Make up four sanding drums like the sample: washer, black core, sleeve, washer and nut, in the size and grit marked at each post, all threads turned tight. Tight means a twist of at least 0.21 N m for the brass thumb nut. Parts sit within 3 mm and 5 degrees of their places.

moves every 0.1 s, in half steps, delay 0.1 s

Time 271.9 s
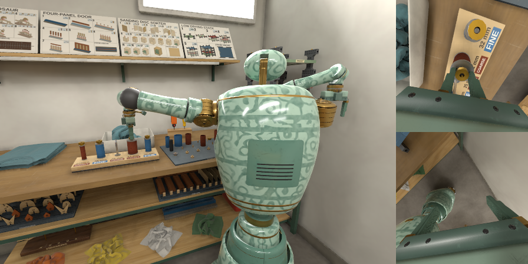C515 R678548508500600501600500492110e615521529 L405583522500600499519499402030e434518455

L501496502499622498500
L501496502499592498500
L501496502500544500500
hold
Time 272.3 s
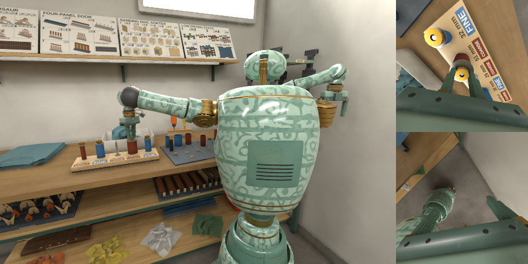C515 R678548508501600501600500492110e615521529 L405583522500600499448500414030e434517456

hold
L500498500500500500500
hold
hold
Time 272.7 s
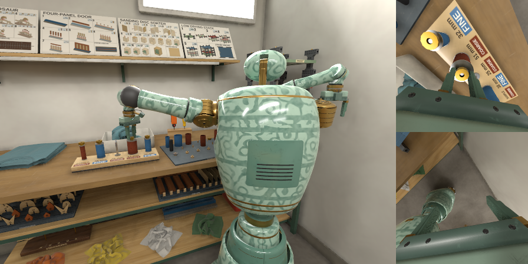C515 R678548508501600501600500492110e615521529 L405583522500600499446500416030e434517456

hold
L500500500500500500500
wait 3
L500500500500500500510
L500500500500500500508
L500498500500498500500
